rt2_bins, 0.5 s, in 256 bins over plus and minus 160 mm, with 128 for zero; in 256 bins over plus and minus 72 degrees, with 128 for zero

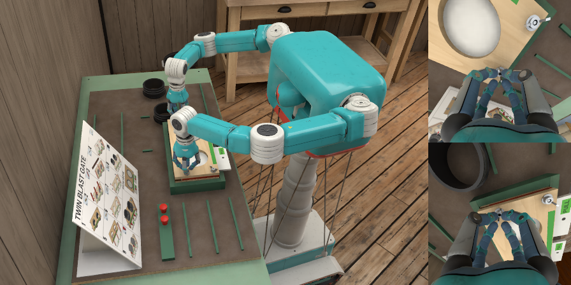R 480 -238 122, 0 -1 -100, -31 95 -1, 12, tips 0 -13 123, 13 0 124, 0 13 123, -13 0 123. L 533 60 117, -1 0 -100, -91 42 1, 14, tips 0 14 123, 13 0 123, 0 -14 123, -14 0 123. Base. Camera 798 1040 1135, -26 -70 -67, -94 33 2

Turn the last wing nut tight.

0 128 128 128 128 128 231 230 128 127 128 128 128 128 128 128 128 128 128 128 128 128 129 129 128 228 227 128 128 128 128 128 128 128 128 128 127 128 128 128 128 128
